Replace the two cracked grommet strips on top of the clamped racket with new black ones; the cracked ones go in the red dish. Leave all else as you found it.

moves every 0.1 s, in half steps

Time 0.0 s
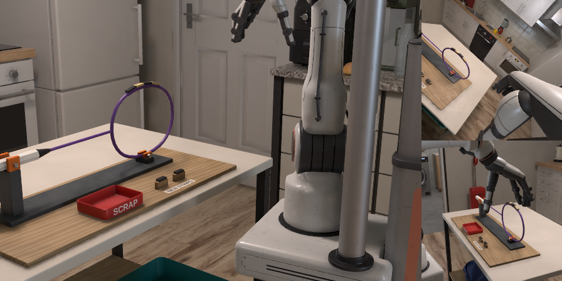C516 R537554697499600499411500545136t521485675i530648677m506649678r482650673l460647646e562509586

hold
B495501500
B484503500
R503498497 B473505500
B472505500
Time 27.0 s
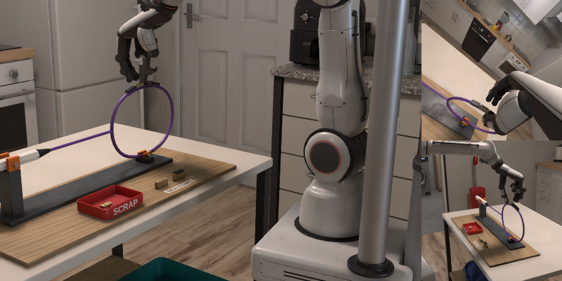C516 R454575662504600506420500560032t521540676i534593678m509594678r486557594l470555585e564509581

hold
R502498501
hold
hold
hold
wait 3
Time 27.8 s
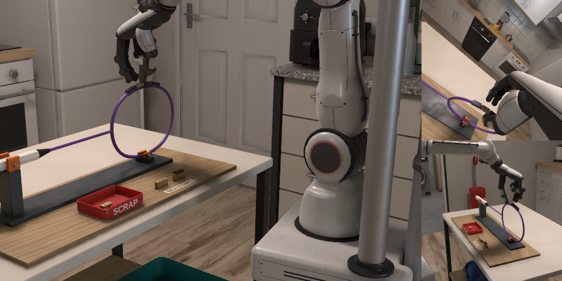C516 R454575662505600507419500559032t521540676i534593678m509594678r486557594l470555585e564509581

R501508498i500499500m500499500
R499518498t500503500i500496500m500495500
R499520498
R501516498t500503500i500496500m500496500
Rt500503500
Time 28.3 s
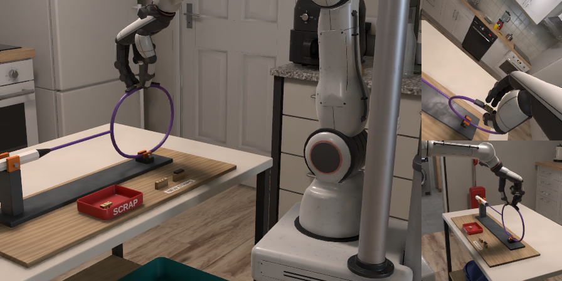C516 R453579661505600507420500559026t521542676i534590678m509589678r486557594l470555585e564509581

R502502501t500499500i500501500
Rt500503499i499498499m499497499r500500499l500500499
Rt500500501i500498500m500498500r500501500l501500500
Rt500503500i500496500m500495500r500501500l500500501
Rt500502501r500500501l500500501
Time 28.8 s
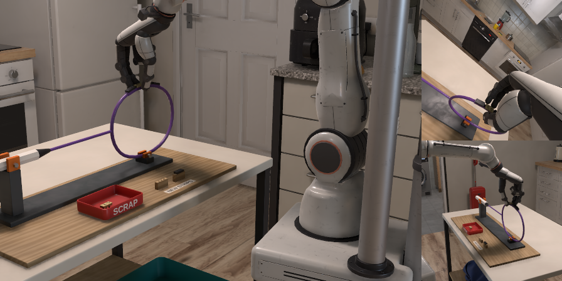C516 R453580661505600507419500559019t521545676i534586678m509584678r486558594l470555585e564509581

Rt500504500i500496500m500495500
Rt500504500i500496500m500495500
Rt500505500i500496500m500495500
Rt500504500i500496500m500501500
Rt499500500i499500500m500498499
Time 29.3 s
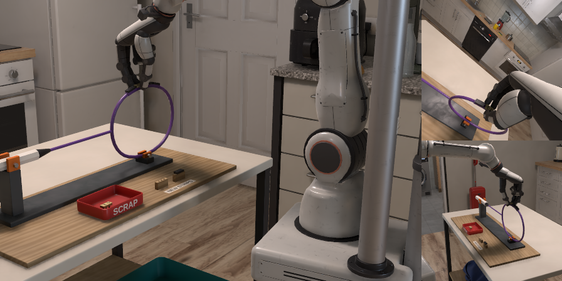C516 R453580661505600507419500559011t522550677i534581678m509582679r486557594l470555585e564509581

R502500499t500506498i499497499m499495498r500500498l501500498
Rt501512496i499495498m499491497r500500496l501500496
Rt502517494i499492497m499490495r500500496
Rr500500496l501501496
Ri499492497m499490496r500500496l501501496
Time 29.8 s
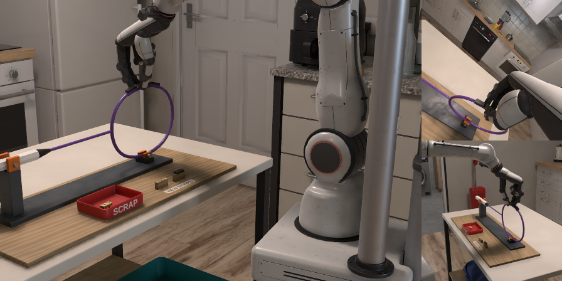C516 R453580661505600507419500559008t522551676i533581678m509580678r486557589l470556580e564509581

Rt501515495r500500496
Rr500501496l500501497
Rr500501496l500501497
hold
Rr499501496l500501497
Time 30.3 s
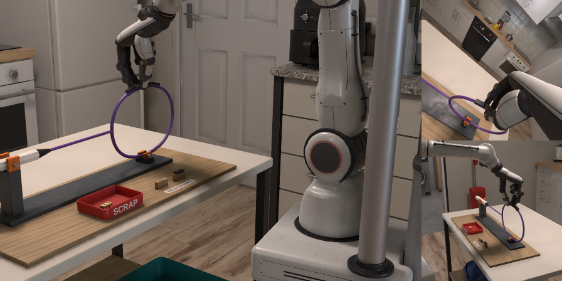C516 R453580661505600507419500559008t521551676i534581677m508580678r486558583l470557575e564509581

hold
R502492499
R501484496r500502498l500501499
R502472494
R503464489
